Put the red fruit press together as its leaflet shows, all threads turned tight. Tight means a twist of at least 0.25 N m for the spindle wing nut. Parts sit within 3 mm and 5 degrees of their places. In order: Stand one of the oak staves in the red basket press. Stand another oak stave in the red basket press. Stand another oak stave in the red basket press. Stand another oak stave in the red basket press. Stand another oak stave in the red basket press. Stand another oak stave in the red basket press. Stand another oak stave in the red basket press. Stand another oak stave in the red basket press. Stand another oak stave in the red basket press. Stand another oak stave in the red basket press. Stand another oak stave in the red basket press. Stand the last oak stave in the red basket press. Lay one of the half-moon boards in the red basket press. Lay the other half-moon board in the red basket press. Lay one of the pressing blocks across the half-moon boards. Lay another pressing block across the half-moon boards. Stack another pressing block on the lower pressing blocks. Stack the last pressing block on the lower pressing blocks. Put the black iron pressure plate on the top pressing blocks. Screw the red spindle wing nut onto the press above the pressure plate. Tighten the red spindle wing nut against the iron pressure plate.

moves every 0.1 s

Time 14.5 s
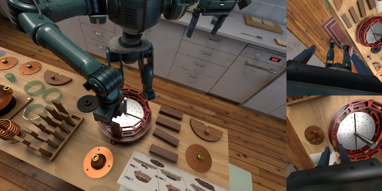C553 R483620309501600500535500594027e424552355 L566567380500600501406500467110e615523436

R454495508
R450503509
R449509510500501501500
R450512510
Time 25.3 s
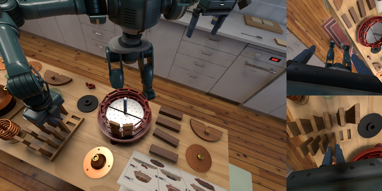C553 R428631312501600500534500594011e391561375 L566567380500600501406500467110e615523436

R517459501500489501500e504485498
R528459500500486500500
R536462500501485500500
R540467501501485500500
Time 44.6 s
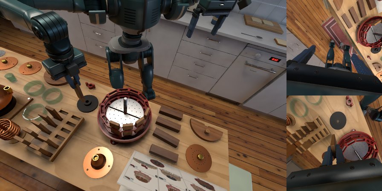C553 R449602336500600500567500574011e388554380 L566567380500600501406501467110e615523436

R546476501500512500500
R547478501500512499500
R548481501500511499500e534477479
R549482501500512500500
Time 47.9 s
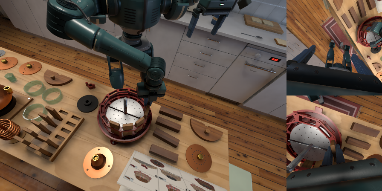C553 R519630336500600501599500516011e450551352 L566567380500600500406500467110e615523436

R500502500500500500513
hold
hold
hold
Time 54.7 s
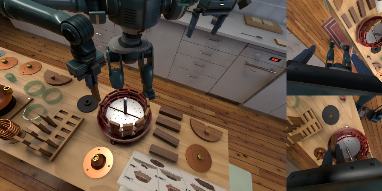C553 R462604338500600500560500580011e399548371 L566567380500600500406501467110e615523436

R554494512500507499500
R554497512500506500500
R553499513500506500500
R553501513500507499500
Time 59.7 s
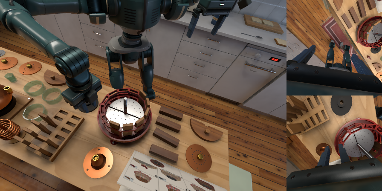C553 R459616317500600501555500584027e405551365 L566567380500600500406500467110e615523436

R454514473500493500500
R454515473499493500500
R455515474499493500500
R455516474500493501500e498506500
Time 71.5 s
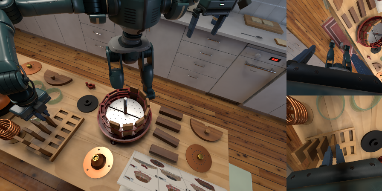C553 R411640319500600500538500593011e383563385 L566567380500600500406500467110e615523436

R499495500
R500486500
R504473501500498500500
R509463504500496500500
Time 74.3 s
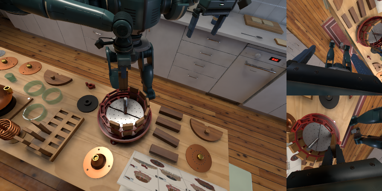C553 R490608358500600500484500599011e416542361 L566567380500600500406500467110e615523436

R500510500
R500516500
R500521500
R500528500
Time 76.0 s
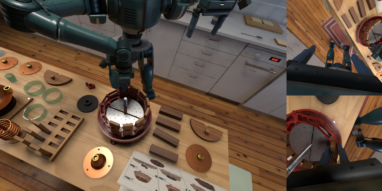C553 R490631358500600500483500599024e420552357 L566567380500600501406500467110e615523436

R500496500
R500490500
R499482499
R497475497500501500500
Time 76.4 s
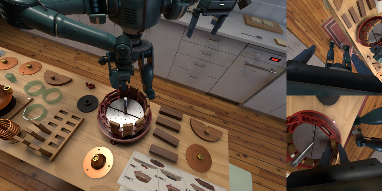C553 R489626358500600500484500599024e419550358 L566567380500600500406500467110e615523436

R490475490500503500503
R480480480500506501500
R471487471500507501500
R465493465501507500500e473502515
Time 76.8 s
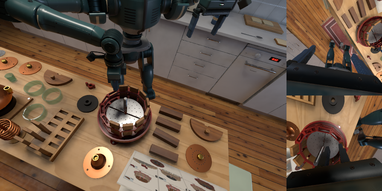C553 R482618350500600500491500600027e410548362 L566567380500600500406500467110e615523436

R463498463500508500500
R463501463500508501500
R463503464500508501500
R463504463500508500500
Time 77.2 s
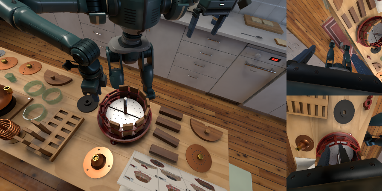C553 R463618332500600501504499600027e401551368 L566567380500600500406500467110e615523436

R463505463499507500500
R463507464499507501500
R464507464500508501500e498502501
R465507464500508500500
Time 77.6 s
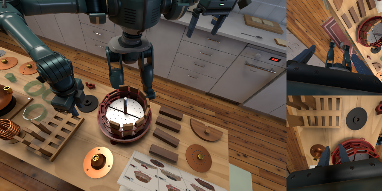C553 R447621316500600501516499599027e397554370 L566567380500600500406500467110e615523436

R465508464499508500500
R464509464499508501500
R464509464499508501500
R465510464500507500500
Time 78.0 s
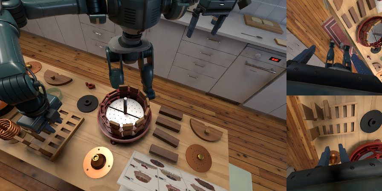C553 R431625301500600501527499596027e400556368 L566567380500600500406500467110e615523436

R467510466500507500500
R470509468499507500500
R477507475499505500500
R485505483499503501500
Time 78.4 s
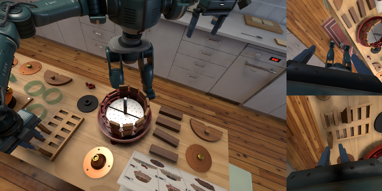C553 R418629289500600501536499593027e407561362 L566567380500600500406500467110e615523436

R492503490499502501500
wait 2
R501500500500500500500
R500500500
hold
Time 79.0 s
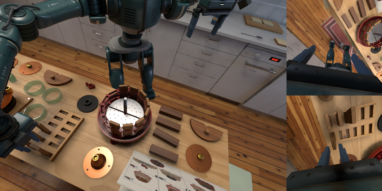C553 R417629287500600500537500593027e410562360 L566567380500600500406500467110e615523436

R500502500
R499507499
R499514499
R499522500500501500500
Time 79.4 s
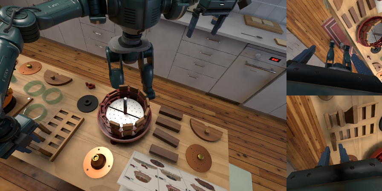C553 R417632287500600500537500593027e410563360 L566567380500600500406500467110e615523436

R499522500
R500517500
R500509500500500500473
R500504500
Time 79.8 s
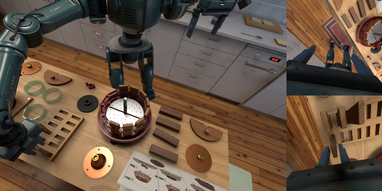C553 R416639287500600500538500593024e412567359 L566567380500600500406500467110e615523436

R500502500
hold
hold
hold
hold
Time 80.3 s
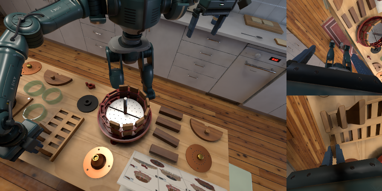C553 R417640287500600500538500593011e412567359 L566567380500600500406500467110e615523436

R500493500
R500485500
R500472500500499500500e496484503
R502463502500497500500e493479506
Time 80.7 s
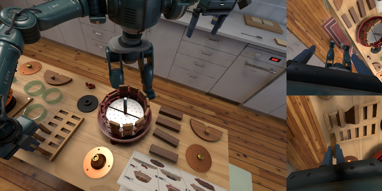C553 R417633287500600500537500593011e411564360 L566567380500600501406500467110e615523436

R510461511500492500500e485477511
R519465522500487500500
R527470530500484500500
R531475535501483500500
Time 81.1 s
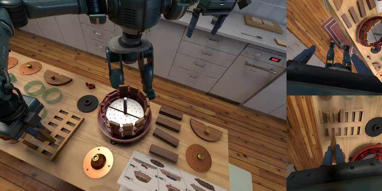C553 R426617297500600499517501599011e402555366 L566567380500600500406500467110e615523436

R534479537501483499500
R535482538501483499500
R535485540501482500500
R536487540501482500500
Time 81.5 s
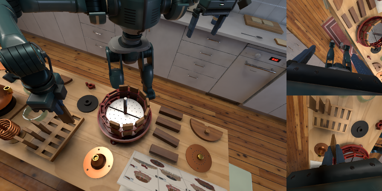C553 R442609314500600500491500600011e396552372 L566567380500600501406500467110e615523436

R537489540501483500500e497494504
R537490540501483499500e500492502
R537492540501483499500e504491499
R538493541501482500500
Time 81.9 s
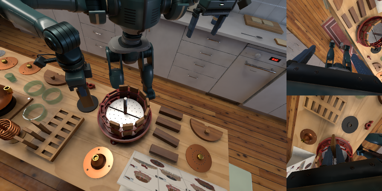C553 R458605331500600500465500594011e396549373 L566567380500600501406501467110e615523436

R538495541500482500500
R538497541500483499500
R535501538501484499500
R530505533501485500500
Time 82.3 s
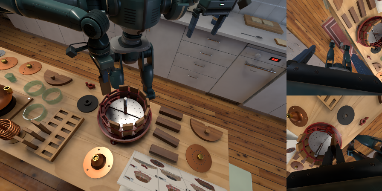C553 R473605348500600500443500582011e401546369 L566567380500600501406500467110e615523436

R520509522501490500500
R511511511501494499500
R504508503
hold
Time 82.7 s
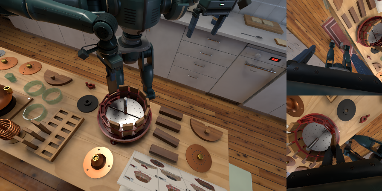C553 R478608353500600500436500577011e405546366 L566567380500600501406500467110e615523436

R500500500
hold
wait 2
R501504500499500501500e503497499
R501509501e504498498
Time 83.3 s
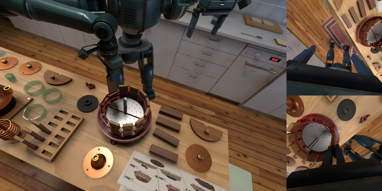C553 R478609353500600500436500577011e405546366 L566567380500600500406500467110e615523436

R501515501
R500521500
R500528500
R500532500
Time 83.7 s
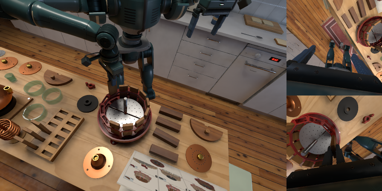C553 R478616353499600500437500577011e406549365 L566567380500600500406500467110e615523436

R500530500
R500524500
R500518500
R500514501e503502498
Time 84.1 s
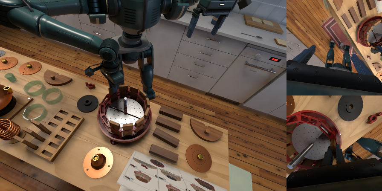C553 R478628353499600500437500577011e407553363 L566567380500600500406500467110e615523436

R500508500
hold
hold
hold
R500502500500500500513
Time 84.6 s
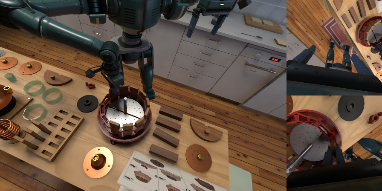C553 R478631353500600500437500577011e408553362 L566567380500600500406500467110e615523436

hold
hold
hold
R500495501
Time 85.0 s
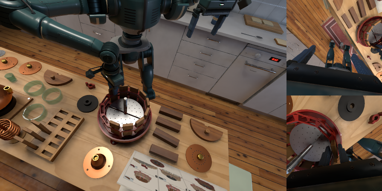C553 R478631353499600500437500577024e408553362 L566567380500600501406500467110e615523436

R500489500
R499481499500502500500
R496474497500504501500
R486474492500508500503
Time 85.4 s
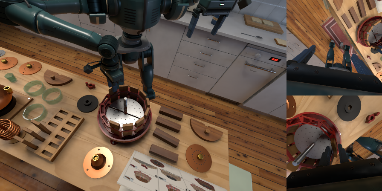C553 R477624352499600500439500579024e406551364 L566567380500600500406500467110e615523436

R473479483500513500500
R461488476500517500500
R455495472500519500500
R454501472500519501500e475508521
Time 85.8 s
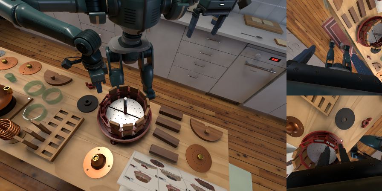C553 R464618345500600500456500590027e395553373 L566567380500600500406500467110e615523436

R454505472500519501500e481507518
R454506472500519500500
R454508472500519500500
R454509472500519501500
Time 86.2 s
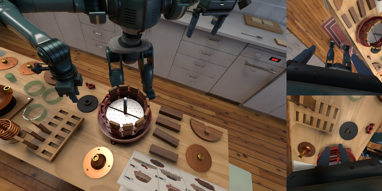C553 R442620331500600501487499599027e387557381 L566567380500600500406500467110e615523436

R455509473499519501500
R456510473499519501500
R455511472500519500500
R457511473499518500500e501499499
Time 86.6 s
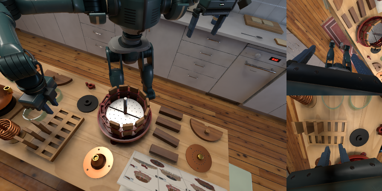C553 R422625320500600501516499599027e385560383 L566567380500600500406500467110e615523436

R460511475499517500500
R469508480499514501500
R479506487500509501500
R489503492499505500500
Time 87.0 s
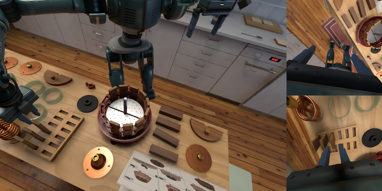C553 R407628311500600501536499593027e386559381 L566567380500600500406500467110e615523436

R496502497
hold
hold
hold
hold
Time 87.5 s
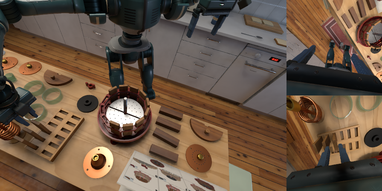C553 R406629311500600500538500593027e386560381 L566567380500600500406500467110e615523436

hold
R501499500
hold
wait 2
R501505501
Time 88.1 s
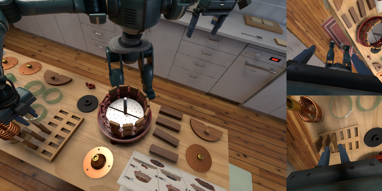C553 R407629310500600500538500593027e386560381 L566567380500600500406500467110e615523436

R501511501
R501519501
R501523500
R501520500
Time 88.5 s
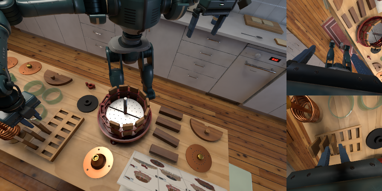C553 R407636311500600500538500593027e387561380 L566567380500600500406500467110e615523436

R501513500500499500473
R500507501
R499503500
hold
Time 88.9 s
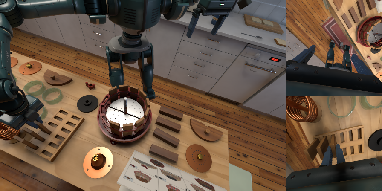C553 R407640311500600500537500593012e388562379 L566567380500600500406500467110e615523436

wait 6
R499501500
hold
hold
R500495500
R500488500500501500500
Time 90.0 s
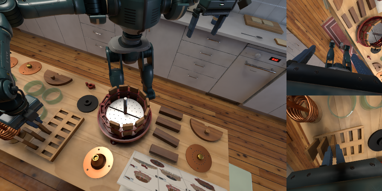C553 R407639311500600500537500593011e387562379 L566567380500600500406500467110e615523436

R503477501500506500500
R508468504500512500500
R518465509500519500500
R528467514500524500500
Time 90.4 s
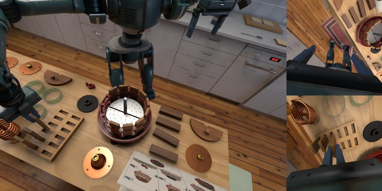C553 R411627313500600500553500585011e386560382 L566567380500600501406500467110e615523436

R535470517500527500500
R538474520500528500500e501491500
R540478520500527500500e503489498
R541480521500527499500
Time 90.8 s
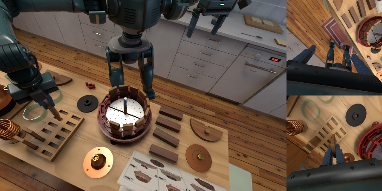C553 R427615321499600500582501557011e386556382 L566567380500600501406500467110e615523436

R542483521500528499500
R542484522500528500500
R543486522501527499500
R544488522500528499500e514486488
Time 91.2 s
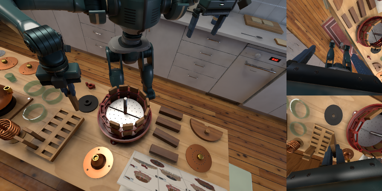C553 R446608330500600500598500519011e390552378 L566567380500600501406500467110e615523436

R544491522500528499500e518484486
R543493522500527499500e521484485
R539498520500524499500
R533502517500521499500
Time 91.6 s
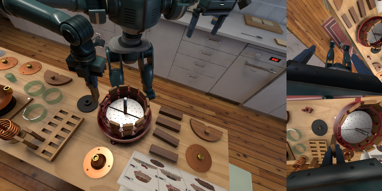C553 R462605338500600500599500484011e398546372 L566567380500600501406500467110e615523436

R521507511501515500500
R509509505501508500500
R502507501
R500502500500501499500
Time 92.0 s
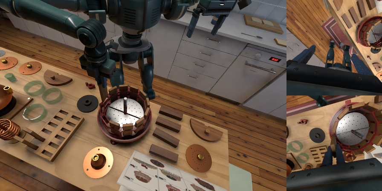C553 R470608342500600501594500465011e401545369 L566567380500600500406500467110e615523436

hold
hold
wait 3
R501499499
hold
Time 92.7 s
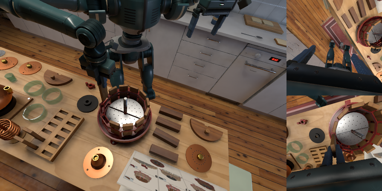C553 R470608342501600501594500465011e401545369 L566567380500600500406500467110e615523436

R500500500
hold
hold
R500504499
R499510499
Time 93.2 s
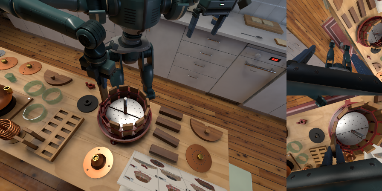C553 R470609342501600501594500465011e401546369 L566567380500600500406500467110e615523436

R499516499499500501500
R499521500
R500527500
R500533500e504508495
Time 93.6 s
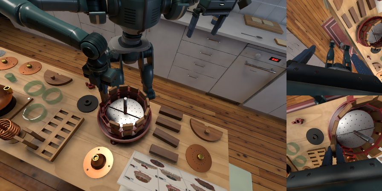C553 R470618342500600501594500465011e402549368 L566567380500600500406500467110e615523436

R500530500
R500524500
R500519500
R500515500
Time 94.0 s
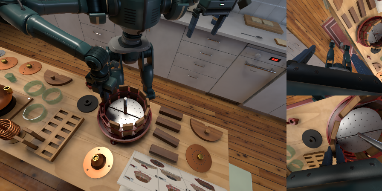C553 R470630342500600501594500465011e403552366 L566567380500600500406500467110e615523436

R500508500
hold
hold
R499503500
R499503500501500499513
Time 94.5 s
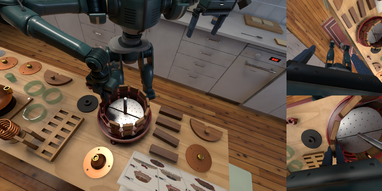C553 R470630341500600500594500465011e403552366 L566567380500600500406500467110e615523436

hold
R500502500500500500500
hold
R500498500
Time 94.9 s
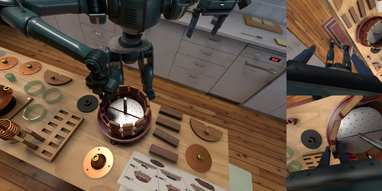C553 R470631342501600501594500465024e403553366 L566567380500600501406500467110e615523436

R500494500
R500487500500499500500
R498478499500497500500
R494473497500493500503
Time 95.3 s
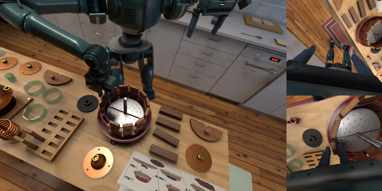C553 R469626341501600501594500467024e402551367 L566567380500600500406500467110e615523436

R483476490500485500500
R471482482500479501500e483498514
R462491477500475501500e482503515
R458498474500473501500e481509515
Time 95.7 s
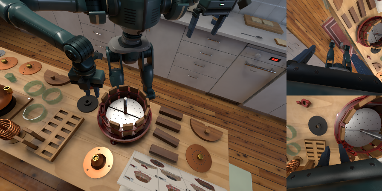C553 R458618335500600500600500495027e395551373 L566567380500600500406500467110e615523436

R456503473500472501500e484510513
R456505473500471500500e488507511
R457507474500471500500
R457508474500472501500
